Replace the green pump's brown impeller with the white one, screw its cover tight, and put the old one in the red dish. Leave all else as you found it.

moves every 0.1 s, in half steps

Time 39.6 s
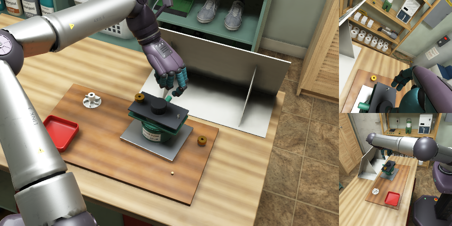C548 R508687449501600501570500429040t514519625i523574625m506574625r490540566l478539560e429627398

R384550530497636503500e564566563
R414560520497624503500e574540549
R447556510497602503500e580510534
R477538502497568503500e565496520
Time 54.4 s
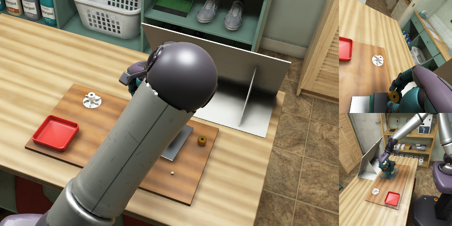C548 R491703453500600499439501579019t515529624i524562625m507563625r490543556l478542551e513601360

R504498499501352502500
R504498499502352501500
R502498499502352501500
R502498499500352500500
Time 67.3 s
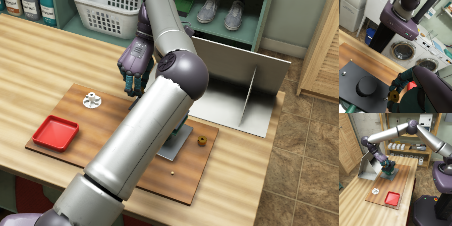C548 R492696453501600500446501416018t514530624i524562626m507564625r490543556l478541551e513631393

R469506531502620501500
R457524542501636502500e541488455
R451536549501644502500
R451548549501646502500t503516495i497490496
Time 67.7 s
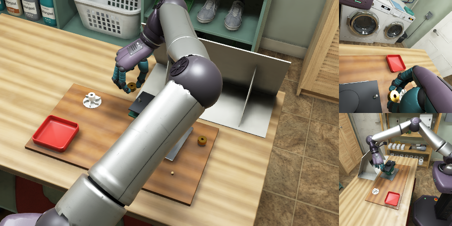C548 R485700460501600500404501472018t514530624i524562626m507564625r490543556l478541551e519628387

R452554547501648502500
R455558544503648503500
R458560540504648501500
R460564539504648501500
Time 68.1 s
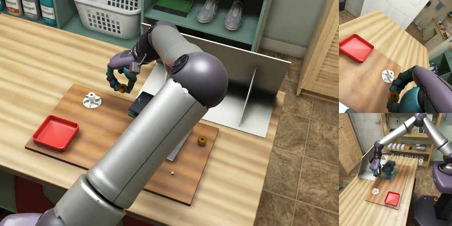C548 R478710467501600499414501550018t515530624i523562625m507564625r490543556l478541551e519620380

R461568535504644501500
R469562529504628501500
R477554523504610499500
R483546518505596497500
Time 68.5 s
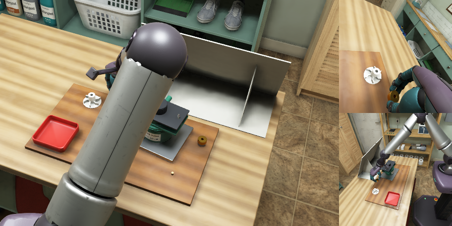C548 R473720472499600498466501594018t515530624i523562625m507564625r490543556l478541551e501609384

R486542513503588497500
R491536510503582497500
R494532507503580497500
R496528505505562497500
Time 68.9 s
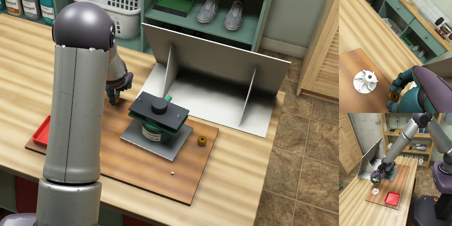C548 R471727474499600499511501599018t515530624i523562625m507564625r490543556l478541551e471606391

R499528504503540497500
R502522501503520497500t501516495i499491497m500492497
hold
R501506498
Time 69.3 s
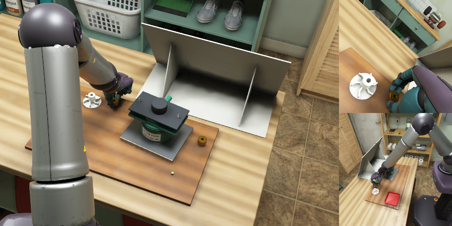C548 R471731474500600500524500597018t515530624i524562625m507564625r490543556l478541551e456609394

hold
hold
hold
Rt501511497i499494498m500495498
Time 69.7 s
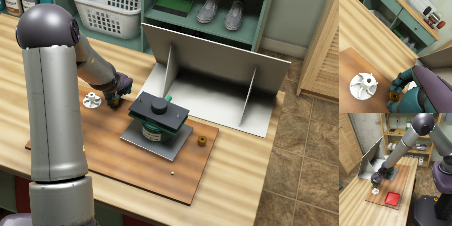C548 R471731474500600500524499597018t515530624i524562625m507564625r490543556l478541551e455609394

R501500498500502500500t500503500i500499500m500499500
Rt500499500i500502500m500502500
R501498496500500500500t500497500i500504500m500504500
R501482496t500494500i500507500m500506500r500500501l500500501
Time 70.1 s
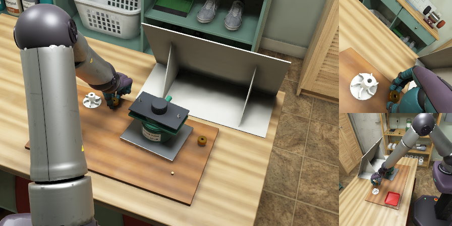C548 R471731474500600500524500597024t515527625i524565625m507567625r490543556l478541551e454609394

R503458497t500492500i500509500m500508500r500499502l500499504
R508432494499502502500t500495500i500506500m500505500r500498506l501497504
R516416486499506502500t500497500i499504500m500503500r500499504l500499504
R533404470499512502500t500489500i499511500m500510500l500500503
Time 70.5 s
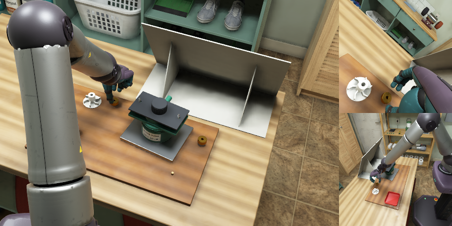C548 R472721473500600500526500597038t515520625i524573625m507574626r490541561l478539556e454605389

R551400456500514500500r500500502l500500503
R568402440500516500500i500507500l501500502
R579408431500514500500r500500502l501500502
R587420424498516499500r500500502
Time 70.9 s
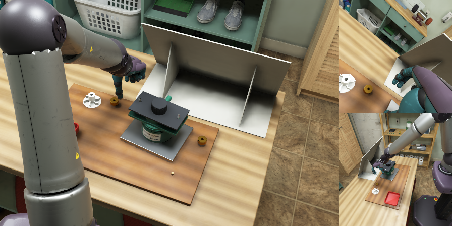C548 R483706465500600501533500594057t515511625i523582625m507583625r490541564l478539558e454596377

R595430420498516499500r500500502
R598442415498516499500l500500501
R598454415500514500500r500499501
R588478422500514500500r500499501
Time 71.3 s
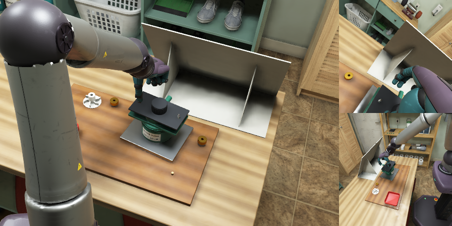C548 R498697452500600500541500591057t515510625i523582625m507583625r490541565l478539559e459589365

R569500438500512500500
R544510460
hold
hold
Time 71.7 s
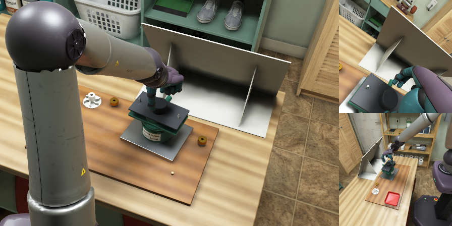C548 R505697446500600500545500589058t515510625i523582625m507583625r490540566l478539560e464587362

hold
hold
R501508496500502500500
R503518497t500505500i500495500m500495500
R503524497
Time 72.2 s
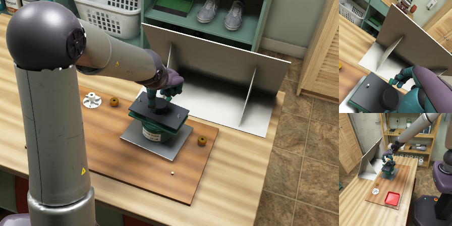C548 R505699446500600500546500589052t515513625i523580625m507580626r490540566l478539560e464587362

R503524497i500495500m500495500
R501520498t500504500i500495500m500495500
R501516498t500504500i500495500m500494500
Rt500504500i500495500m500494500
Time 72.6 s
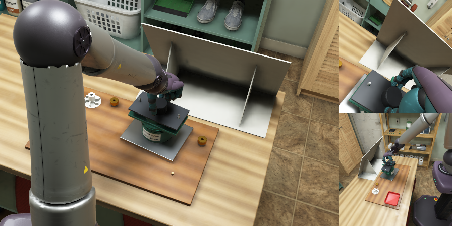C548 R505703446500600500546500589041t515518625i523574625m507574626r490540566l478539560e465588365

Rt500505500i500495500m500494500
Rt500500499i500498500m500499500
Rt501510498i500496499m499495498r500500499l501500499
Rt502521496i499491498m499491497r500500497l501500497
Rt503529493i499488497m499487496
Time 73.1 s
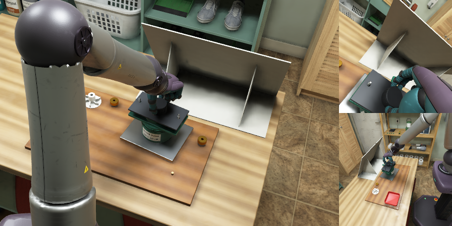C548 R505703446500600500546500589036t515520624i524571625m506571625r490540564l479540558e466589365

Rm500488496r500500497l501500497
Rt503528492i498486496m500486495r500500497
R501494498l500500498
R501482498r500500497l500500498
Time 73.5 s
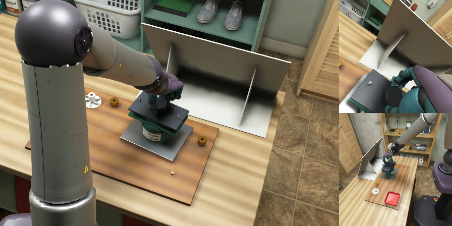C548 R505703446500600500546500589036t515521624i524571625m506571625r490540561l479540555e466589365

R501472498
R501464498r500501497l500501498
R501462496500502500500
R501462498
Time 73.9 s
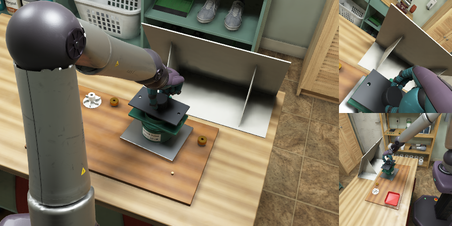C548 R505697446500600500546500589036t515521624i524571625m506571625r490541558l478541553e464587362

R493456494t502527492r500501499l500501498
R480450488
R456444473
R425448457r499501499
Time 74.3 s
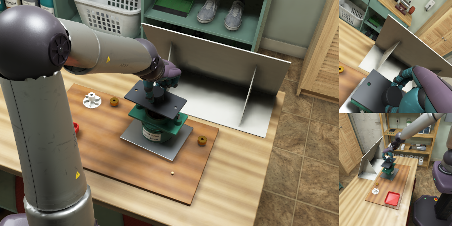C548 R501690444500600500547500588036t515521624i524571625m506571625r490542557l478541551e460586356

R399464445e477480402
R384490439e492484407
R386520440
R393554444
